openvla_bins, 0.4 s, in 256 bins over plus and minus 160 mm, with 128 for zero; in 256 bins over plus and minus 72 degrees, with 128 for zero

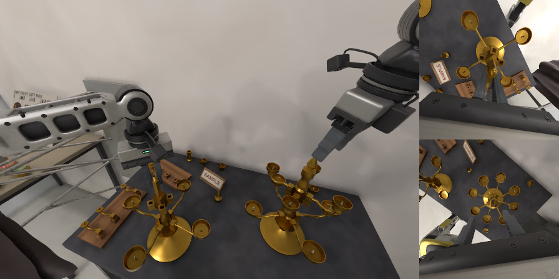R 237 18 316, -10 73 67, 86 -28 43, 59. L -143 106 421, 2 86 51, -91 23 -35, 13. Base. Head -11 33. Camera 554, 0 -84 -54

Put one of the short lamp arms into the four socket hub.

128 128 128 128 128 128 136 130 131 126 128 128 129 0 128 128 128 128 128
